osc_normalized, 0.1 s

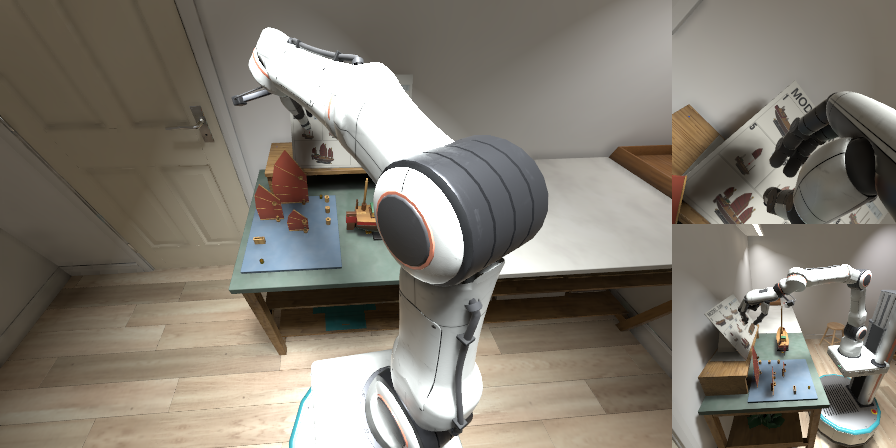R 750 134 334, 34 -26 -90, 94 2 35, 24, tips 22 44 176, 33 89 178, 9 89 178, -14 57 94, -30 55 85. Base. Head -8 47. Camera 20 146 648, 67 -10 -73, -14 -99 0

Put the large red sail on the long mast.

[0.009, 0.078, -0.034, 0.071, 0.070, -0.019, 0.64, 0.000, 0.000, 0.000, 0.000, 0.000, 0.000, 0.000, 0.000, 0.000, 0.000, 0.000, 0.000, 0.000, 0.000, 0.000, 0.000, 0.000, 0.000, 0.000, 0.000]
